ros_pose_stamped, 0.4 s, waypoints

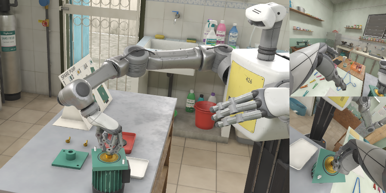R 631 11 180, 0 0 -100, -88 47 0, 17, tips 16 33 134, 26 68 136, 6 65 135, -11 47 60. L 434 415 489, 53 -58 -62, -84 -43 -32, 104, tips 9 10 133, 25 -112 135, 7 -113 135, -11 -113 131. Base. Camera 855 1054 818, -29 -88 -38, -96 29 6
right_pose: {position: {x: 0.6309, y: 0.0112, z: 0.1804}, orientation: {x: 0.512, y: -0.859, z: 0.000, w: 0.000}}
right_gripper: {position: 0.0168}
right_thumb: {thumb_x: 0.0158, thumb_y: 0.0334, thumb_z: 0.1340}
right_index: {index_x: 0.0261, index_y: 0.0677, index_z: 0.1357}
right_middle: {middle_x: 0.0062, middle_y: 0.0651, middle_z: 0.1353}
right_ring: {ring_x: -0.0108, ring_y: 0.0470, ring_z: 0.0601}
left_pose: {position: {x: 0.4342, y: 0.4149, z: 0.4893}, orientation: {x: 0.729, y: -0.529, z: 0.425, w: 0.086}}
left_gripper: {position: 0.1037}
left_thumb: {thumb_x: 0.0088, thumb_y: 0.0099, thumb_z: 0.1331}
left_index: {index_x: 0.0249, index_y: -0.1125, index_z: 0.1348}
left_middle: {middle_x: 0.0065, middle_y: -0.1125, middle_z: 0.1353}
left_ring: {ring_x: -0.0114, ring_y: -0.1132, ring_z: 0.1313}
base: {forward: 0.0000, left: 0.0000, turn_left: 0.000}

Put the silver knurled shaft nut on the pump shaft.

right_pose: {position: {x: 0.6310, y: 0.0104, z: 0.1794}, orientation: {x: 0.618, y: -0.787, z: -0.001, w: 0.001}}
right_gripper: {position: 0.0188}
right_thumb: {thumb_x: 0.0157, thumb_y: 0.0324, thumb_z: 0.1340}
right_index: {index_x: 0.0262, index_y: 0.0689, index_z: 0.1357}
right_middle: {middle_x: 0.0062, middle_y: 0.0662, middle_z: 0.1354}
right_ring: {ring_x: -0.0108, ring_y: 0.0463, ring_z: 0.0603}
left_pose: {position: {x: 0.4336, y: 0.4150, z: 0.4893}, orientation: {x: 0.729, y: -0.529, z: 0.426, w: 0.086}}
base: {forward: 0.0000, left: 0.0001, turn_left: 0.001}
